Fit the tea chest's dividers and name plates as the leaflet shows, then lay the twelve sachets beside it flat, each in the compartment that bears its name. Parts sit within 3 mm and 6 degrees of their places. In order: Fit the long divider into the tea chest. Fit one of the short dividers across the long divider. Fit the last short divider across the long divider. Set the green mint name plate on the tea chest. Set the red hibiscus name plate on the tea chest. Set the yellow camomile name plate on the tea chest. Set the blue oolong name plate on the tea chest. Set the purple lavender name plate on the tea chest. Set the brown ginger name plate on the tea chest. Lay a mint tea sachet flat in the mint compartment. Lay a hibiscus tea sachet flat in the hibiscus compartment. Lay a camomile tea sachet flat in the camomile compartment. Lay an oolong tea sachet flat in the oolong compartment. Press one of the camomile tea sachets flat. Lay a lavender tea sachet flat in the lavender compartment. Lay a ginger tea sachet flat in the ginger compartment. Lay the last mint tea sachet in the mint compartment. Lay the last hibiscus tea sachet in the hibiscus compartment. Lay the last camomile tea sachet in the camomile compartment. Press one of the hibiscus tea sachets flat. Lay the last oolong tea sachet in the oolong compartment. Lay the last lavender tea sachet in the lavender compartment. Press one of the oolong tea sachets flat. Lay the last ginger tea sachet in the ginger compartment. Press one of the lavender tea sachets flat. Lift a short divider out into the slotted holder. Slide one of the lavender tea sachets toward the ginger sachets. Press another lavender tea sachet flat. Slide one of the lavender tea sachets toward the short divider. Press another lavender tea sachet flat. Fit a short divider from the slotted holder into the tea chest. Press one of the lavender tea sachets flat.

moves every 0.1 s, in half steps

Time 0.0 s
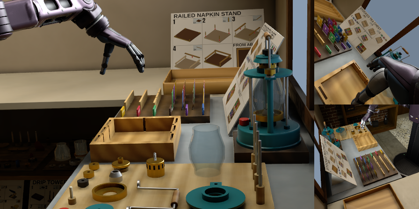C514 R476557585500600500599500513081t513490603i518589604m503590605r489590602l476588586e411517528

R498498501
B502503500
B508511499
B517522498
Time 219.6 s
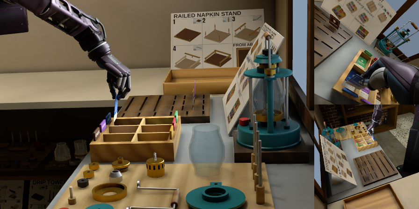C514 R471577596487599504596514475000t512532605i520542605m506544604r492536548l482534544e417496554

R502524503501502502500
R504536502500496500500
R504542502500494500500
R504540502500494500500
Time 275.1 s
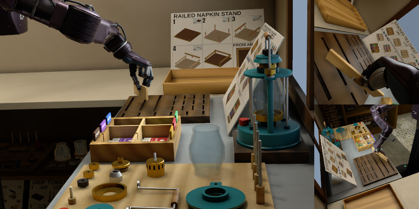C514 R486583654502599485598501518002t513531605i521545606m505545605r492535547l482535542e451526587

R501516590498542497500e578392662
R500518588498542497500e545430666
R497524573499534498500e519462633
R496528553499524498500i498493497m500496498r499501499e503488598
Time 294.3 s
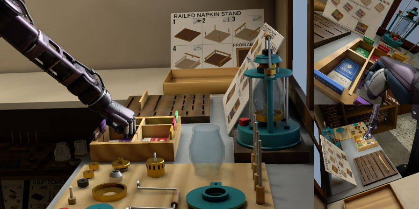C514 R474602582499596530599505488000t518537568i514542605m505537562r491534556l481532550e411513545

R500498496
R501498497i500498500
R499500498i500498499
R498500501i500498500
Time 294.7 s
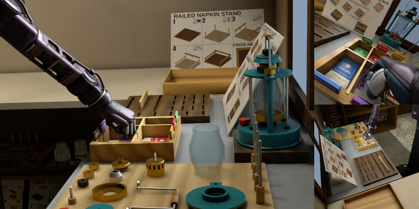C514 R474602581499595530599505488000t518537568i514540604m505537562r491534556l481532550e411513544

R496500505i500500501
R494498509i500499500
R492500510i500501500
R493500507
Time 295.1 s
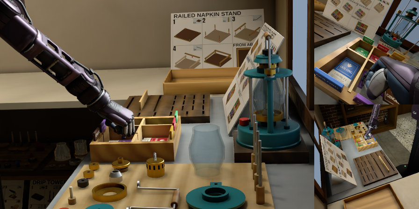C514 R473602582499595530599505488000t518537568i515539604m505537562r491534556l481532550e410513544

R495504503
R497508502i500501501
hold
R499506503
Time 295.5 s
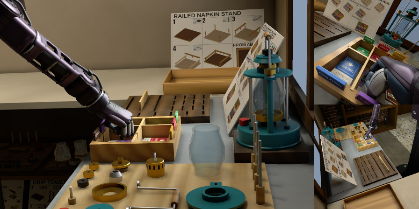C514 R473603582499595530599505488000t518537568i515537604m505537562r491534556l481532550e410514544

Ri499503501
R503504501i499504502
R504504500i499505502
R507502500i499505502
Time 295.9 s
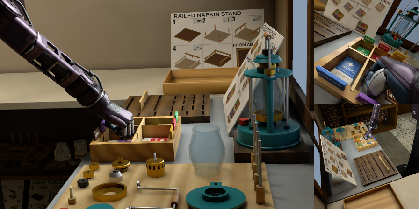C514 R473603582499595530599505488000t518537568i515537604m505537562r491534556l481532550e410514545

R507502500
R506502501i499505502
R503502501i499506502
hold
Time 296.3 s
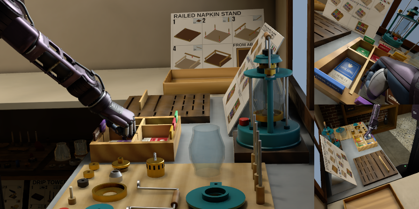C514 R474603582499595530599505488000t518537568i515539604m505537562r491534556l481532550e411514545

hold
Ri499506502
R503502501i499506502
R504504502i499507502
hold
R502504503
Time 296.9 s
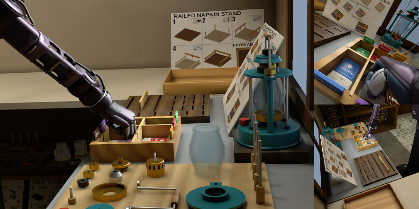C514 R475603582499595530599505488000t518537568i514541605m505537562r491534556l481532550e412514545

Ri499504501
R502502503
R503502505i499504501
hold
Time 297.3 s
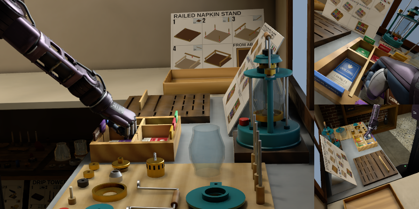C514 R475603583499595530599505488000t518537568i514540605m505537562r491534556l481532550e412514545

R500502504
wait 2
R499494503i499505501
R499484503
R498478497i499503501
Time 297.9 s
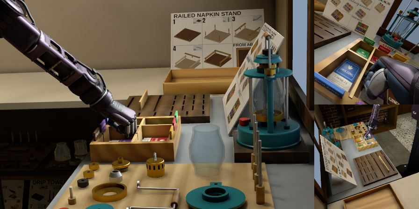C514 R475602583499596530599505488000t518537568i514541605m505537562r491534556l481532550e412514545

R494478490501500502500i500500501
R492484477i500499500
R491494468
R494502461
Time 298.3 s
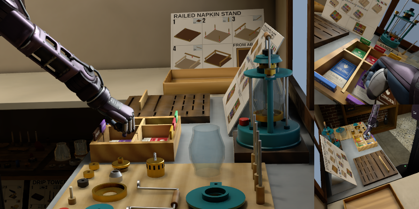C514 R474599579498595530599506488000t518537568i514541605m505537562r491534556l481532550e409510544

R494506466
R498510478
R496514491
R497512499
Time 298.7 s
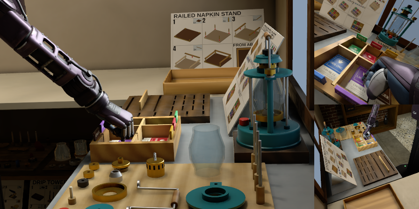C514 R473601574498595530599506488000t518537568i514540605m505537562r491534556l481532550e408511543

R499506503
R499504506
R499504510
R499504513
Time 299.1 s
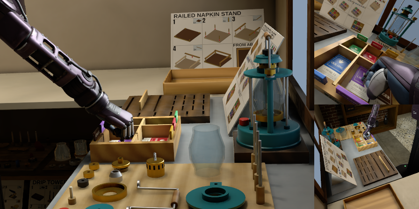C514 R473601575498595530599505488000t518537568i515539604m505537562r491534556l481532550e409511543

R500502514
R500502514
R500502514i500503501
R499502513
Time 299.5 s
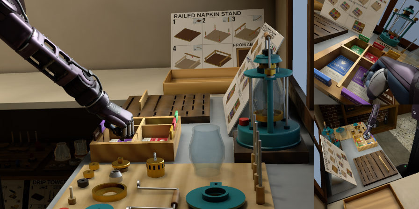C514 R473601577498595530599506488000t518537568i515538604m505537562r491534556l481532550e409512544

R499502513
R500502514i499504501
R500502514
hold
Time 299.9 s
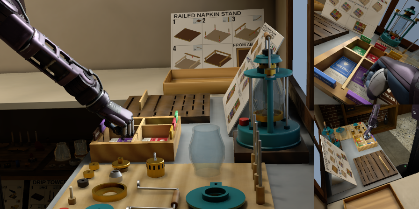C514 R473601579498595530599506488000t518537568i515539604m505537562r491534556l481532550e409512544

Ri499505502
R498494504i499506502
R497486499i499505502
R496486483i500501500
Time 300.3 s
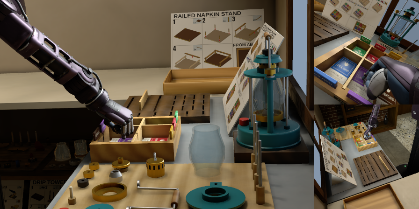C514 R473600579498595530599506488000t518537568i514543605m505537562r491534556l481532550e409511543

R495490463i500498499
R491498449i500497499
R490502447i500497499
R493506464i500499500
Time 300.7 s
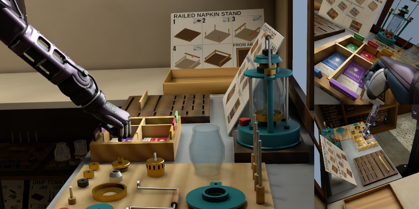C514 R471600569498595530599506488000t518537568i514540604m505537562r491534556l481532550e406509542

R495506482
hold
hold
R501500502
hold
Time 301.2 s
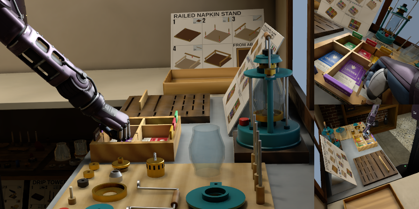C514 R471601568498595530599506488000t518537568i514540605m505537562r491534556l481532550e406509542

hold
R498506501499502498500
R498510501
R498514501
